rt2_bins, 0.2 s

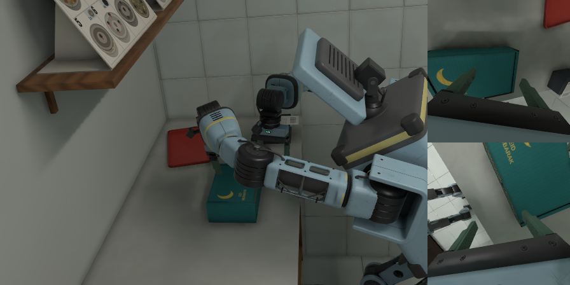R 461 -55 951, 2 14 -99, 100 -2 2, 97. L 610 -7 961, -1 -28 -96, -3 -96 28, 96. Base. Camera -7 1368 1862, 37 -79 -48, -92 -36 -11

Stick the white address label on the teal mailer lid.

0 128 128 128 128 128 128 30 128 128 128 128 128 128 32 121 139 120
